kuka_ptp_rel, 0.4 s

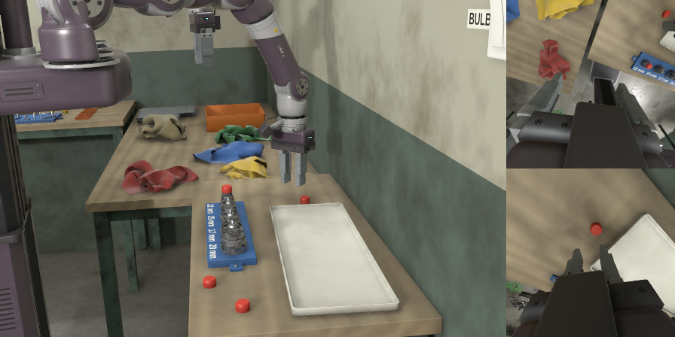R joints -21 85 -8 74 0 30 -14, 510 -12 65, -1 -1 -100, 58 -82 0, 32. L joints 11 0 35 110 0 34 -11, 361 250 332, 1 0 -100, 0 -100 0, 94. Torso joints 917. Base. Camera 82 -1241 473, 25 93 -28, 96 -27 -4

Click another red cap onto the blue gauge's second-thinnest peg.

R: PTP_REL {A1 0.90, A2 9.43, A3 -2.42, A4 -14.43, A5 0.01, A6 7.38, A7 -0.93}
L: PTP_REL {A1 0.05, A2 -0.16, A3 0.03, A4 0.17, A5 0.02, A6 -0.08, A7 -0.07}
